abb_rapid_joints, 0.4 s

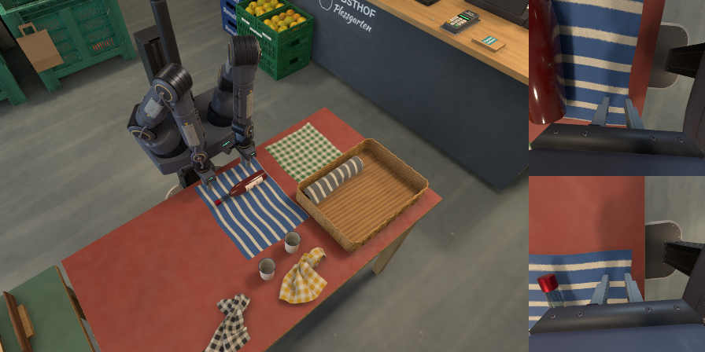R joints -39 48 -20 138 -39 5 154, 268 -106 16, 0 0 -100, -100 2 0, 27. L joints -39 49 -17 137 -46 7 -19, 270 93 16, 0 0 -100, -100 1 0, 27. Torso joints 534. Base. Camera 1085 -428 1216, -47 36 -80, 62 78 -1
T_ROB_R: MoveAbsJ [-39.0,48.3,-20.5,138.3,-38.9,4.9,154.2], vmax, fine, tool0;
T_ROB_R: g_MoveTo 27.2;
T_ROB_L: MoveAbsJ [-38.6,48.5,-17.3,136.9,-46.1,6.8,-18.6], vmax, fine, tool0;
T_ROB_L: g_MoveTo 27.3;
Set_torso [533.9];
Set_base [0.0,0.0,0.0];

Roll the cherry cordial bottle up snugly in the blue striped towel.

T_ROB_R: MoveAbsJ [-39.0,48.9,-20.7,138.0,-38.9,4.4,154.2], vmax, fine, tool0;
T_ROB_L: MoveAbsJ [-38.7,49.1,-17.7,136.8,-46.3,6.2,-18.5], vmax, fine, tool0;
Set_base [0.1,-0.1,0.0];
